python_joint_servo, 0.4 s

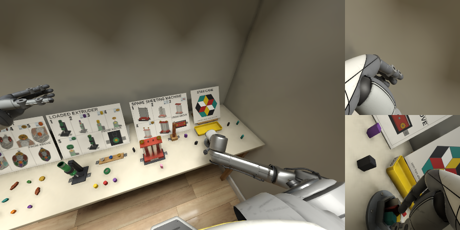R joints 1 53 -38 117 -8 -75 47, 495 -435 58, 2 -49 -87, 100 -1 3, 9, tips 16 34 134, 17 70 135, 7 49 68, -11 46 60. L joints 10 66 -3 134 37 -32 132, 598 288 516, 44 -90 -1, -89 -44 12, 104, tips 9 10 133, 25 -112 135, 7 -113 135, -11 -113 131. Torso joints 845. Base. Camera 133 -25 730, 71 -23 -67, -30 -95 0
right.servo_j([0.014, 0.928, -0.658, 2.041, -0.131, -1.300, 0.814])
right.gripper.move(0.009)
right.move_thumb(0.016, 0.034, 0.134)
right.move_index(0.017, 0.070, 0.135)
right.move_middle(0.007, 0.049, 0.068)
right.move_ring(-0.011, 0.046, 0.060)
left.servo_j([0.169, 1.155, -0.053, 2.341, 0.648, -0.560, 2.312])
left.gripper.move(0.104)
left.move_thumb(0.009, 0.010, 0.133)
left.move_index(0.025, -0.112, 0.135)
left.move_middle(0.007, -0.113, 0.135)
left.move_ring(-0.011, -0.113, 0.131)
torso.move(0.845)
base.move(0.000, 0.000, 0.000)

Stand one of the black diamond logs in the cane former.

right.servo_j([0.022, 0.962, -0.627, 2.086, -0.081, -1.324, 0.790])
right.move_index(0.017, 0.068, 0.135)
right.move_middle(0.007, 0.048, 0.074)
right.move_ring(-0.011, 0.045, 0.067)
